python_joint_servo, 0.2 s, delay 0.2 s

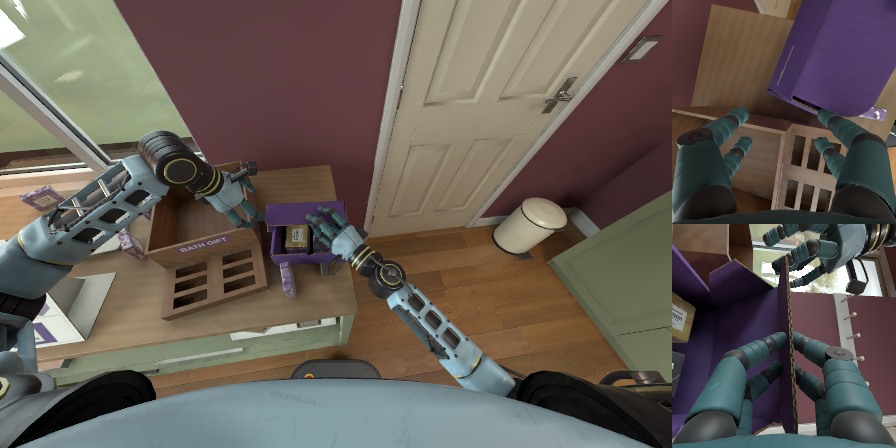R joints -4 18 -38 111 -74 4 82, 463 48 1039, 70 71 11, -13 -4 99, 0, tips 19 -3 130, 19 9 131, -19 5 130, -19 -7 131. L joints 44 60 -43 119 67 -82 72, 489 215 1043, 33 -21 -92, -87 -44 -22, 71, tips 18 43 131, 19 -45 131, -19 -45 131, -19 45 131. Torso joints 787. Base. Head 0 54. Camera 128 -1 1476, 58 0 -82, 0 -100 0
right.servo_j([-0.075, 0.314, -0.660, 1.941, -1.295, 0.071, 1.435])
right.gripper.move(0.000)
right.move_thumb(0.019, -0.003, 0.130)
right.move_index(0.019, 0.009, 0.131)
right.move_middle(-0.019, 0.005, 0.130)
right.move_ring(-0.019, -0.007, 0.131)
left.servo_j([0.776, 1.043, -0.754, 2.075, 1.175, -1.436, 1.257])
left.gripper.move(0.071)
left.move_thumb(0.018, 0.043, 0.131)
left.move_index(0.019, -0.045, 0.131)
left.move_middle(-0.019, -0.045, 0.131)
left.move_ring(-0.019, 0.045, 0.131)
torso.move(0.787)
base.move(0.000, 0.000, 0.000)
head.move(0.001, 0.951)

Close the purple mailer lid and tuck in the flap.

right.servo_j([-0.249, -0.156, -0.245, 1.663, -1.146, 0.712, 0.699])
right.move_thumb(0.019, 0.017, 0.117)
right.move_index(0.019, -0.029, 0.103)
right.move_middle(-0.019, -0.027, 0.105)
right.move_ring(-0.019, 0.028, 0.104)
left.servo_j([1.010, 0.786, -0.875, 1.878, 1.222, -1.751, 1.086])
left.gripper.move(0.074)
left.move_thumb(0.019, 0.045, 0.131)
left.move_ring(-0.019, 0.044, 0.131)
